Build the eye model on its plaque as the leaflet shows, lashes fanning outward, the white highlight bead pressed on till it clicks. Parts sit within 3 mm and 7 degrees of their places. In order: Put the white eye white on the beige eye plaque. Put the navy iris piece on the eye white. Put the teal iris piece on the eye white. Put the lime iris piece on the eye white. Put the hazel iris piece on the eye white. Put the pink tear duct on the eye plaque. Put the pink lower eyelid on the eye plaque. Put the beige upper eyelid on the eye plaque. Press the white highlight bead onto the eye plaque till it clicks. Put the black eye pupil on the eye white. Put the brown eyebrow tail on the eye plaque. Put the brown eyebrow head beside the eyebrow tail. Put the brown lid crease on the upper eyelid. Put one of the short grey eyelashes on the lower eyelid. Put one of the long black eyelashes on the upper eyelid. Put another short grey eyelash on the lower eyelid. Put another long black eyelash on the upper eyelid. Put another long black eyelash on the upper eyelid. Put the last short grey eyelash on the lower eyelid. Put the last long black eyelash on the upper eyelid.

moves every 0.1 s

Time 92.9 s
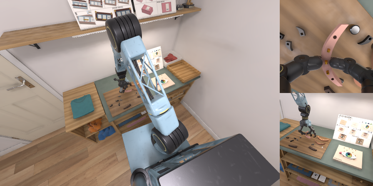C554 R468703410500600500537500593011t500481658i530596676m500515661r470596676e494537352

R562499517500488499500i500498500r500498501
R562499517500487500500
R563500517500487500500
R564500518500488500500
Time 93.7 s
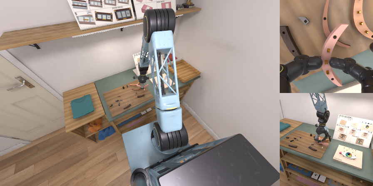C554 R519703424500600500502500600011t500481658i530594676m500515661r470595676e529535365

R563500517500488500500
R563500516500487499500
R562499517501488499500e548506506
R561500518501488500500e549507505
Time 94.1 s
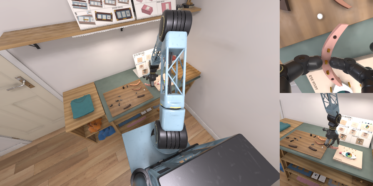C554 R541703430500600500486500599011t500481658i530594676m500515661r470595676e548537368

R563500517500488500500e548509504
R563500517500487500500e544511502
R561499517501488500500e543511501
R559500516501489500500e540512500
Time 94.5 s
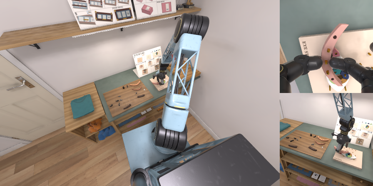C554 R569703438500600500467500595011t500481658i530594676m500515661r470595677e567541369

R553500515500490500500e535512500
R541503511500492500500
R529505508500494499500
R516507504
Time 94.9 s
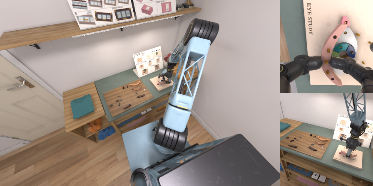C554 R586704443500600500456500590011t500481658i530594676m500515661r470595677e578546369

R506508502501498500500
R501505500501500500500
hold
R499499500
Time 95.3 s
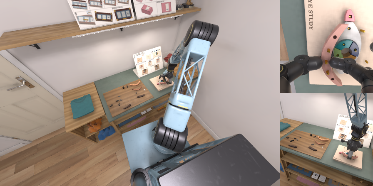C554 R588706443500600500455500589011t500481658i530594676m500515661r470595677e580548370

hold
R501500500
hold
Rt500508496i500504498r500508496
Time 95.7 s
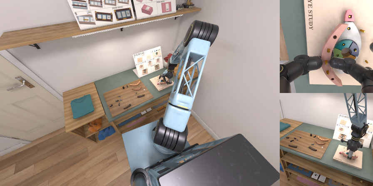C554 R588706444500600500455500589011t500481658i530594676m500515661r470595676e580548370

Ri500508496
Ri500508496r500508496
R500500500500499500500i500508496r500508495
Ri500508496r500508495
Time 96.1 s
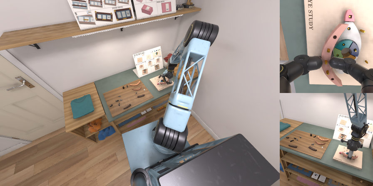C554 R588706444500600500455500589011t500481658i530604671m500515661r470605671e580548370

Ri500508495r500508495
R499499500i500508495r500508495
Ri500508495r500508495
hold
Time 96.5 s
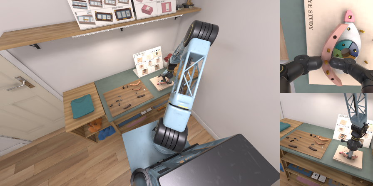C554 R588706444500600500454500589011t500481658i530614665m500515661r470616664e580548370

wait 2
R500501499500501501500
R500502499501501501500
R500503499502501501500
R499503500502500501500
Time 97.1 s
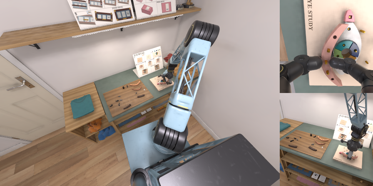C554 R588707443499600501455499589011t500481658i530615664m500515661r470617663e581548370

R500504500501500501500
R500505500
R500505500
R500504500
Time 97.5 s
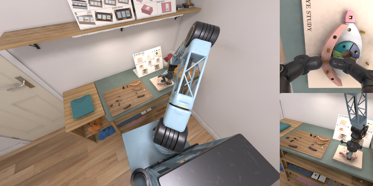C554 R588709443498600502455497589011t500481658i530615664m500515661r470617663e582549370

R500505500
R500505500
R500505500
R500505500
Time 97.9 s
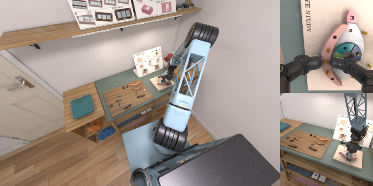C554 R588711443498600502455497589011t500481658i530615664m500515661r470617663e582550371

R500505500
R500504500
R500502500
hold
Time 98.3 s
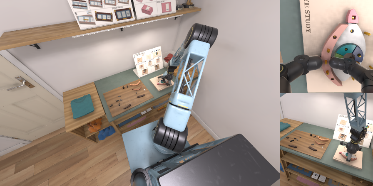C554 R588712443498600502455497589011t500480659i530615664m500515661r470617663e582551372

hold
Rt500504498i500504497m500493497r500502498
Rt500501500i500499500m500499500r500499500
Rt500499500i500499501m500501500r500500501
hold
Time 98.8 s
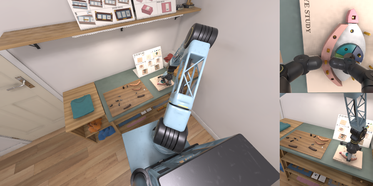C554 R588712443498600502455497589012t500480659i530616664m500515661r470617663e582551372

Rt500498500m500502500
Rt500498500
Rt500494500i500500499m500507501r500501500
Ri500505496m500510501r500504497
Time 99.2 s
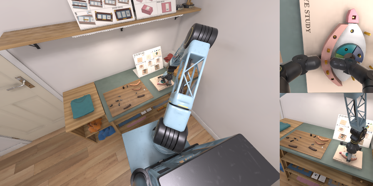C554 R588712443498600502455497589018t500476659i530615664m500518660r470619662e582551372

Rt500497499i500507494m500510500r500505496
Ri500507494m500508500r500505496
Ri500505496
Rm500503501r500503497
R500499500i500502499m500501501
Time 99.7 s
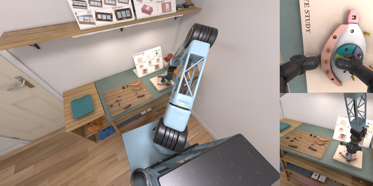C554 R588712443498600502455497589028t500475658i530624657m500526659r470622659e582551372

R500495500m500500501r500503497
R498490500t500501500m500499501r500504496
R496484500m500497500
R488484500m500496500
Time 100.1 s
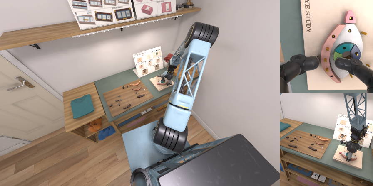C554 R587709443498600502455497589027t500475658i530625657m500526660r470622660e581549370

R476490499500501500500r500503497
R461497498499502500500
R449500498499502500500
R440500499499502499500
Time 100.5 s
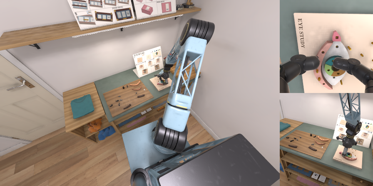C554 R574706443498600502457498590024t500475658i530625657m500523660r470621660e572546371

R434500498499503499500r500503497
R432499498
R433499498500503500500
R434500498500503500500r500503497
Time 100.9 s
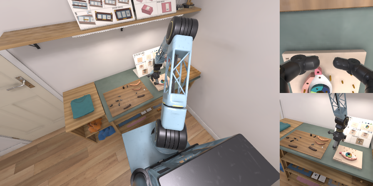C554 R547706442499600501461498592024t500475658i530625657m500523660r470620661e554544373

R433500498499503500500
R433500498499502500500r500503497
R434500498499503500500r500503497
R436500498500503500500r500506494
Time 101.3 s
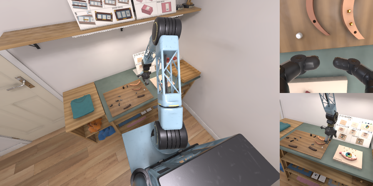C554 R520706441500600500465500594024t500476658i530625657m500523660r470618663e537545374

R439500499500502500500r500507494
R449500499500502500500
R461501499r500505496
R476503499500501500500r500502498
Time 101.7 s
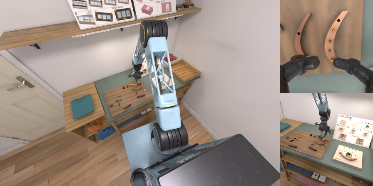C554 R499706441500600500468500595024t500476658i530625657m500523660r470624658e523547373

R488505499r500501499
R496506500
hold
hold
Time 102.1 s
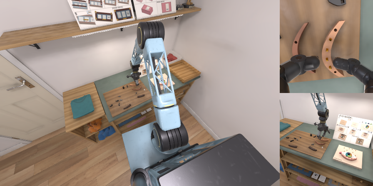C554 R496708441500600500468500595024t500476658i530625657m500523660r470624657e520548374

hold
hold
R500501500
R500503499
R500508499
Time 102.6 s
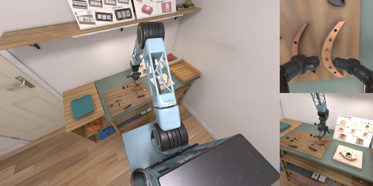C554 R496709441500600500468500595024t500476658i530625657m500523660r470624657e520549374

R500512499
R500514499
R500514500
R500510500
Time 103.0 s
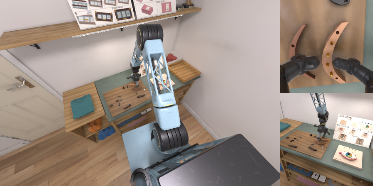C554 R496714441500600500468500595024t500476658i530625657m500523660r470624657e520552376

R499506500
hold
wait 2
Rt500501500m500498500
R500500501t500505500m500495500
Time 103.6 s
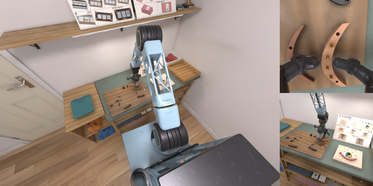C554 R496715441500600500468500595023t500476658i530625657m500522660r470624657e519553377

Rm500495500
Rm500495500
R500499500t500503500m500495500
Rt500499500m500498499
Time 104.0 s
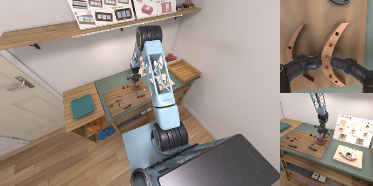C554 R496715441500600500468500595014t500480658i530625657m500517661r470624657e519553377

R500499500t500501499i500498502m500495497r500497502
R500498500t500501498i500496504m500496497r500495504
R500496500t500504498i500495504m500495498r500493505
R500492500i500495504m500494498r500493505
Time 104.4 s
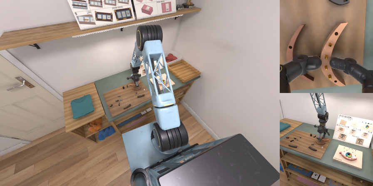C554 R496715441500600500468500595014t500479658i530621661m500516660r470620661e519552376

R501484500t500505498i500495504m500493497r500493505
R502476500500502500500t500505498i500493505m500492496r500495504
R506473502500507500500t500506497i500492505m500491495r500495504
R512478503500513500500i500493505m500490495r500494504
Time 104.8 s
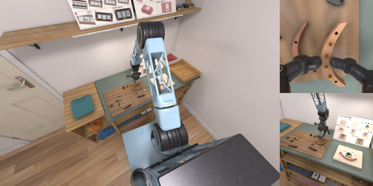C554 R496708441500600500470500595013t500480658i530614665m500516660r470613666e520547373

R521487506500523500500t500507497i500492505m500489495r500492505
R530494508499532500500i500492505m500489494r500492505
R537498510499540500500t500508496i500493504m500488494r500492504e507500502
R541500512500544500500t500509496i500494503m500487493r500493504
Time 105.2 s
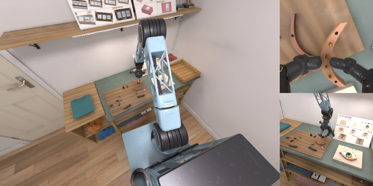C554 R507703444500600500512500599013t500480658i530604672m500516661r470603672e522545372

R544500512500547500500i500494503m500486493r500494503
R544500512500547500500i500494503r500495503
R544500512500547499500
R544500512500547499500t500509495i500496502m500486492r500497501
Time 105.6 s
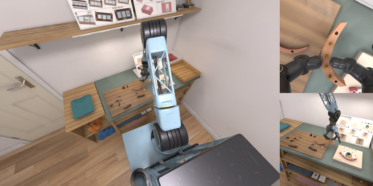C554 R525703449500600500571500571013t500480659i530597675m500516661r470597675e524547373

R543500512500547499500
R543500512500546500500
R543500512500546500500
R543500512500547499500
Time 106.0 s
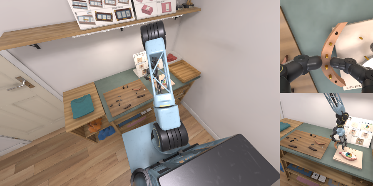C554 R542703454499600499599501513013t500480659i530595676m500516661r470595676e524551376

R543500512501547499500
R543500511501547499500
R544500512500546499500
R543500512500546499500
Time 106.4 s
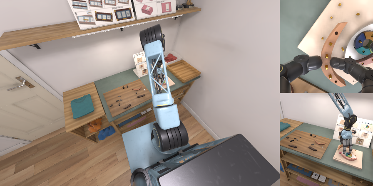C554 R560703459500600500586500449013t500480659i530595676m500516661r470595676e524557381

R541501511500545500500
R539500510501542500500
R533500509501535499500
R524503507500526499500
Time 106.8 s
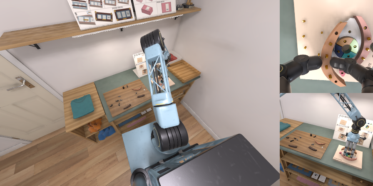C554 R575703463500600500543500410013t500480659i530595676m500516661r470595676e526564385

R513505504500516500500
R507507502500508500500
R502505500
hold
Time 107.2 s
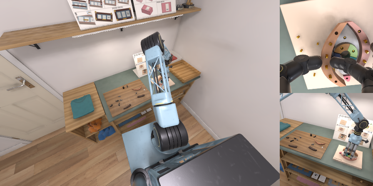C554 R579706464500600500529500404013t500480659i530595676m500516661r470595676e527568387

hold
R500499500500500500500
hold
Ri500508496r500508496
hold
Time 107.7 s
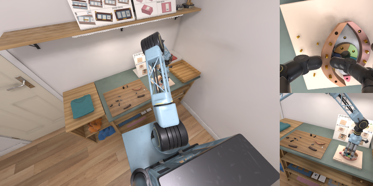C554 R579706464500600500529500404013t500480659i530599675m500516661r470599674e527568387

Ri500508496r500508496
Ri500508495r500508495
Ri500508495r500508495
Ri500508495r500508495
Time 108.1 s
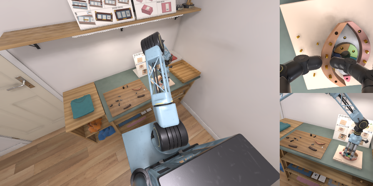C554 R579706464500600500529500404013t500480659i530609669m500516661r470608668e527568387

Ri500508495r500508495
Ri500508495r500508495
hold
hold
R500501500500500499500
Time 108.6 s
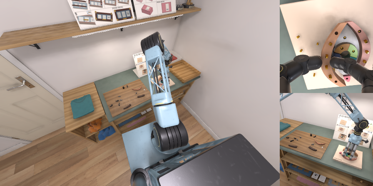C554 R579706464500600500529500404013t500480659i530618663m500516661r470617663e527568387

R499501500499500496500
R497502500499500495500
R497502500499500495500
R498504500
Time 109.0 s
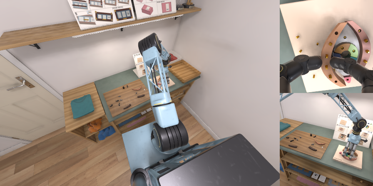C554 R578706464506600499529497404013t500480659i530618663m500516661r470617663e523569387

R500504500500500498500
R500505500
R500504499
R500505500
